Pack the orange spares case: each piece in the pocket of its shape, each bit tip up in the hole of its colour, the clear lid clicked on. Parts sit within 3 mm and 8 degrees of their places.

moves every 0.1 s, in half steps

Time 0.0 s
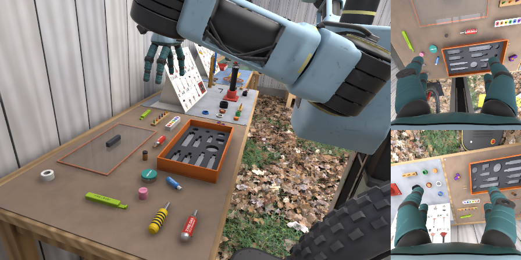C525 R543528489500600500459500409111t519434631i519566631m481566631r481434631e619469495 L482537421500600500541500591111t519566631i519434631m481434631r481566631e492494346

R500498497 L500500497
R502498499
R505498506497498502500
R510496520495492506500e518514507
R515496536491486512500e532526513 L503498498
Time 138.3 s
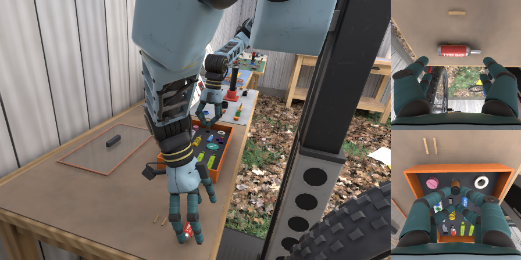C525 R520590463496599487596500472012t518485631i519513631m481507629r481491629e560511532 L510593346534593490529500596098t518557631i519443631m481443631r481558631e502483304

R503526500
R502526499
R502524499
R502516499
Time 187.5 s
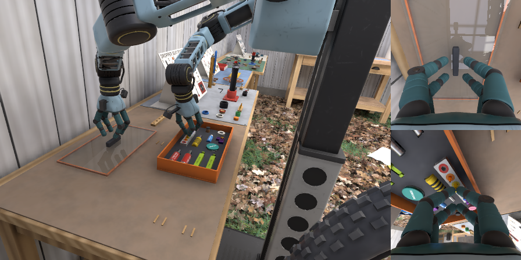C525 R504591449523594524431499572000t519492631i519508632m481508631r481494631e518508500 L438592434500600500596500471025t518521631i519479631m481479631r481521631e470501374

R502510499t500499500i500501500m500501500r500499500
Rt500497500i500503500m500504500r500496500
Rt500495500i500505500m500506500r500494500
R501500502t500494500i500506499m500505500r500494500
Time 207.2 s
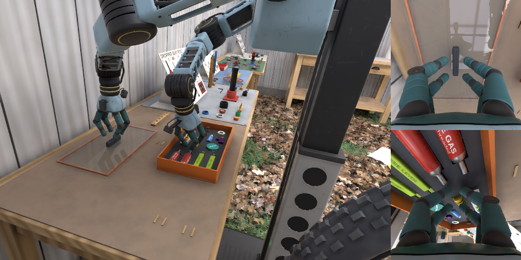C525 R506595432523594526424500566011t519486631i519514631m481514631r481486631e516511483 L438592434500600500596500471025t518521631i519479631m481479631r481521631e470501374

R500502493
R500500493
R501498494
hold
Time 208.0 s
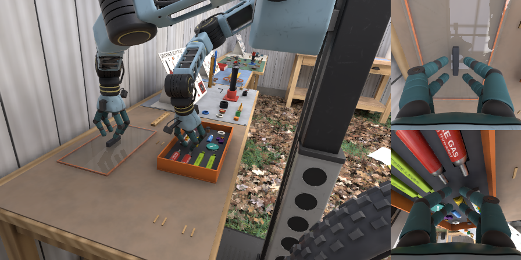C525 R505595431523594526424500565011t519486631i519514631m481514631r481486631e515511483 L438592434500600500596500471025t518521631i519479631m481479631r481521631e470501374

R508460517
R507456520
R505458516
R505464514
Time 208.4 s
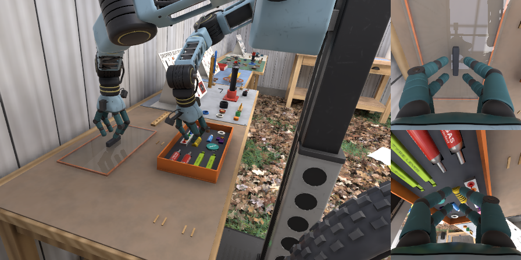C525 R506588434522594526424500565011t519486631i519514631m481514631r481486631e514508487 L438592434500600500596500471025t518521631i519479631m481479631r481521631e470501374

hold
R504486505
hold
hold
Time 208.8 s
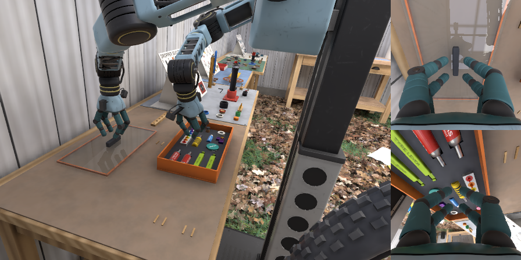C525 R506585435523594526424500565011t519486631i519514631m481514631r481486631e514507489 L438592434500600500596500471025t518521631i519479631m481479631r481521631e470501374

hold
hold
R505494514 L503504500
R510488530 L503512500
R518476557 L503524500
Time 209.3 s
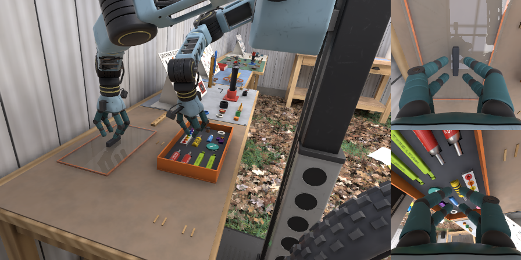C525 R507585436523594526424500566011t519486631i519514631m481514631r481486631e514506491 L438593434500600500596500471025t518521631i519479631m481479631r481521631e471501375

R527468585 L503532500t500495500i500505500m500505500r500495500
R535464612 L503532500
R540466635e547462628 L504528502t500495500i500505500m500505500
R547474651e564460634 Lt500494500i500505500m500505500r500495500
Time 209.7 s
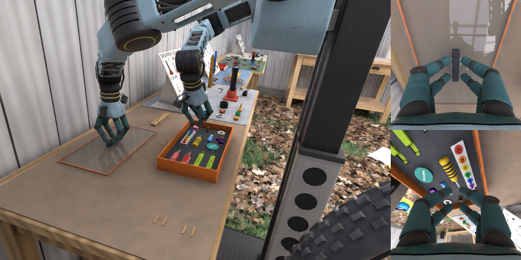C525 R511580451522594526424500565011t519486631i519514631m481514631r481486631e517501506 L438598434500600500596500471017t518516631i519483631m481483631r481517631e472504377

R548482659 L503508500t500495500i500505500m500505500r500495500
R549490661 Lt500494500i500505500m500505500
R549494657 Lt500500499i500501500m500503500r500495500
R544498645 Lt500495498i500507497m500507497r500494498
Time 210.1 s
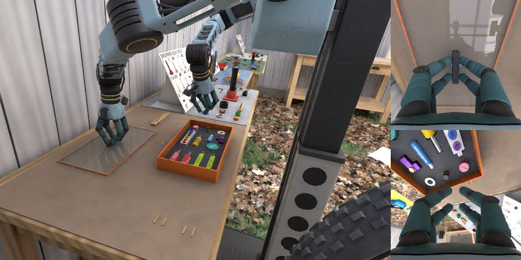C525 R518578475522594525424500565011t519486631i519514631m481514631r481486631e530494526 L438599434500600500596500471011t518513632i519486632m481486632r481514631e473504378

R538498627 L504498499t500486493i500521490m500520490r500481491
R532500599 L514490499t500478489i500531482m500531482r500471483
R523498570 L530478500t500477487i500533479m500533479r500468480
R514498542 L557460499t500478488m500532480
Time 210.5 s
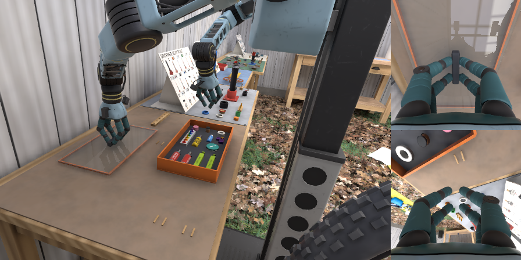C525 R523578492522594525424500566011t519486631i519514631m481514631r481486631e544489536 L439598434500600500596500471007t518511630i519488631m481488631r481512631e472504376

L583444497
L614432499
L639428498
L660436499499498498500
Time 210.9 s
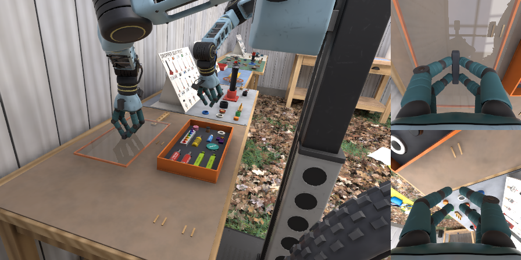C525 R523578495523594526424500566011t519486631i519514631m481514631r481486631e546489537 L451591434499600500596501471007t518511630i519488631m481488631r481511630e469498368

L673450499
L680470499
L681486500
L677496501
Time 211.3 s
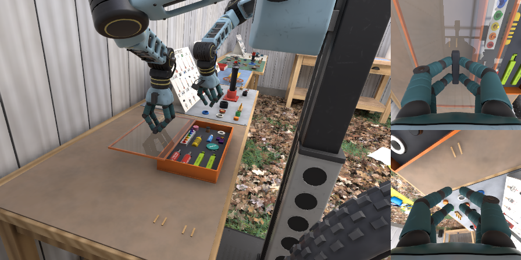C525 R523578495523594526424500566011t519486631i519514631m481514631r481486631e546489537 L480583435499600500596501472007t518511630i519488631m481488631r481511630e468497366

L668500500
L651502501
L633504500
L603504500
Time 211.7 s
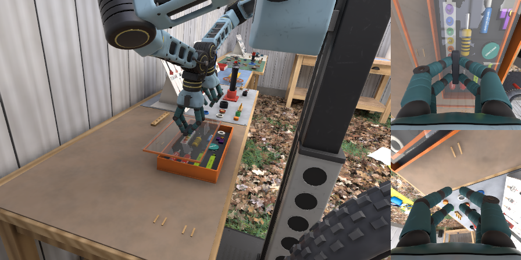C525 R523578495523594526424500566011t519486631i519514631m481514631r481486631e546489537 L504584435499600500596501472007t518511630i519488631m481488631r481511630e471502372

L574502499502498499500
L544500499
hold
L509498498
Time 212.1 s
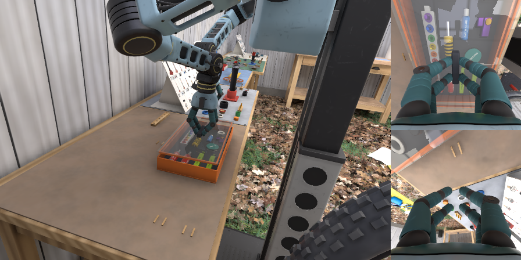C525 R523578495523594526424500566011t519486631i519514631m481514631r481486631e546489537 L513584436499600500596501473007t518511630i519488631m481488631r481511630e473505375

hold
hold
hold
Lt500479489i500533479
hold
R502500496 L502498496
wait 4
L500502497
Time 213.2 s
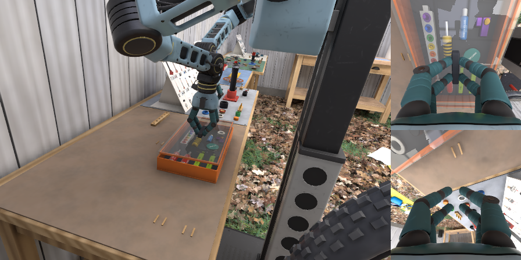C525 R524578495523594526424500566011t519486631i519514631m481514631r481486631e546489537 L513584435500600500596500473007t518511630i519488631m481488631r481511630e473505375

L500506497
L500512497500502503500
L502516499
L502518499
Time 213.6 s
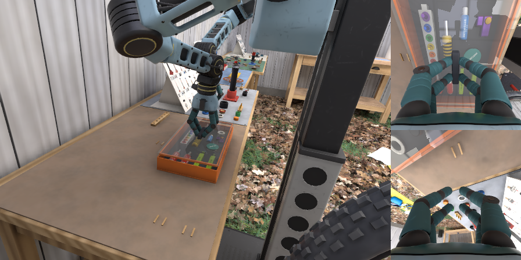C525 R524578495523594526424500566011t519486631i519514631m481514631r481486631e546489537 L513586435499600500596501472007t518511630i519488631m481488631r481511630e473506376

L500520500
L500516497
L500514497
hold
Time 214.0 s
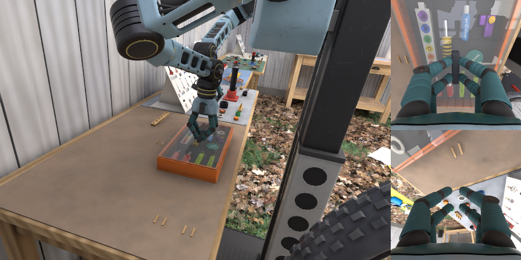C525 R524578495523594526424500566011t519486631i519514631m481514631r481486631e546489537 L513589435498600500596501472007t518511630i519488631m481488631r481511630e474507376

hold
Lt500480490m500532479r500469480
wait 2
L502506499
L502512499
L502518499
L502522499
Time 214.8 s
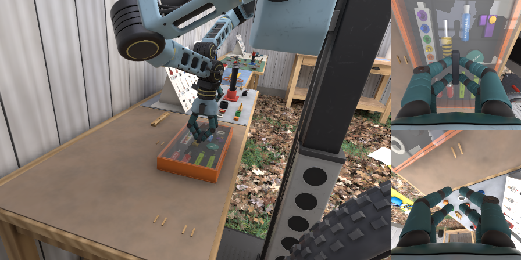C525 R524578495523594526424500566011t519486631i519514631m481514631r481486631e546489537 L513589435498600500596502472007t518511630i519488631m481488630r481511630e474507376

L502524499t500478489i500532480m500532481
hold
L500522497
R500498500
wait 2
L500508497
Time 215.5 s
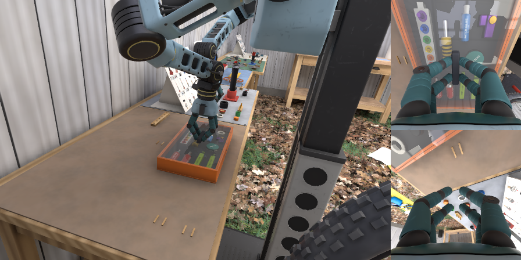C525 R524578495523594526424500566011t519486631i519514631m481514631r481486631e546489537 L513590435498600501596502472007t518511630i519488630m481488630r481511630e474507376

L500498497t500483492i500525486m500525486r500476487
L500496497t500494498i500509497m500509497r500491497
Lt500501500i500499500m500499500r500501500
Lt500503500i500497500m500497500r500503500
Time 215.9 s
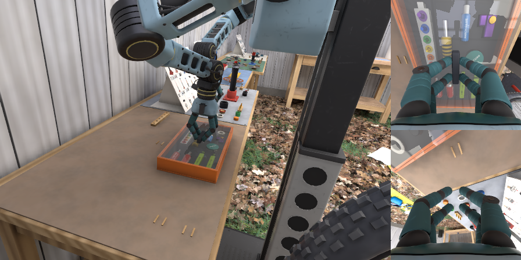C525 R523578495523594526424500566011t519486631i519514631m481514631r481486631e546489537 L513589435499600500596501472009t518512631i519487631m481487631r481513631e474507376

Lt500505500i500495500m500495500r500504500
Lt500506500i500494500m500494500r500506500
L502498499t500506500r500506500
L502486499t500503500m500497500r500504500
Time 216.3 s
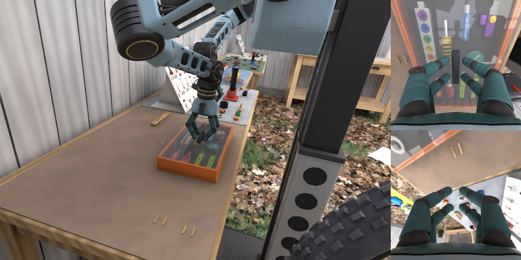C525 R524578495523594526424500566011t519486631i519514631m481514631r481486631e546489537 L513589435498600500596501472022t518519631i519480631m481481631r481519631e474507376

L502470499i500499500
L502444499
L500424497
L500410497
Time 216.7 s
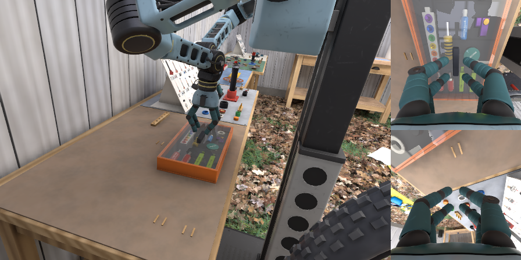C525 R524578495523594526424500566011t519486631i519514631m481514631r481486631e546489537 L513581435499600500596502472023t518520631i519480631m481480631r481520631e472504376

L500406497
L502416499
L502434499
L502458499
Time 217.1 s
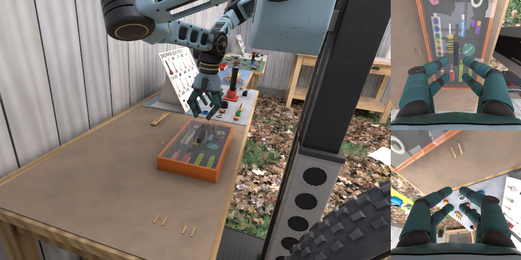C525 R524578495523594526424500566011t519486631i519514631m481514631r481486631e546489537 L513568435499600500596502472023t518520631i519480631m481480631r481520631e470498375

hold
hold
hold
hold
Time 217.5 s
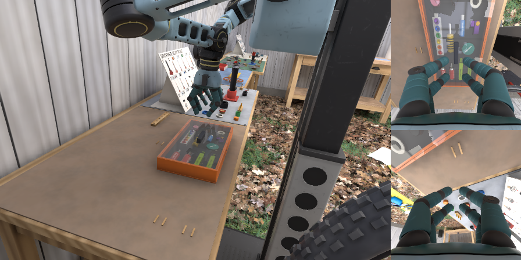C525 R524578495523594526424500566011t519486631i519514631m481514631r481486631e546489537 L513567435499600500596501472023t518520631i519480631m481480631r481520631e469497375

hold
hold
hold
hold
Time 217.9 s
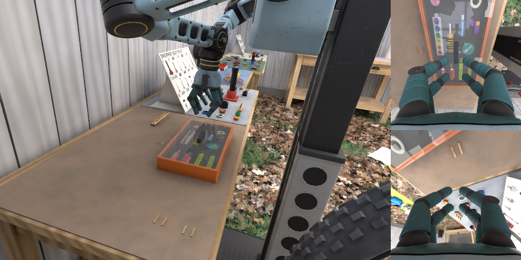C525 R524578495523594526424500566011t519486631i519514631m481514631r481486631e546489537 L513567435498600500596501472023t518520631i519480631m481480631r481520631e469497375

hold
hold
hold
hold
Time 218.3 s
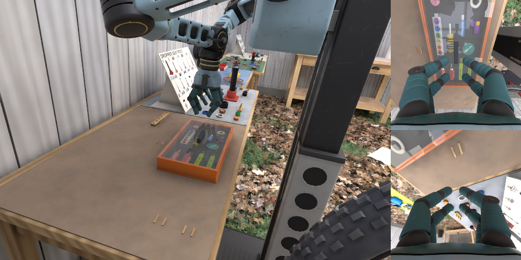C525 R524578495523594526424500566011t519486631i519514631m481514631r481486631e546489537 L513567435498600500596501472023t518520631i519480631m481480631r481520631e469497375

done
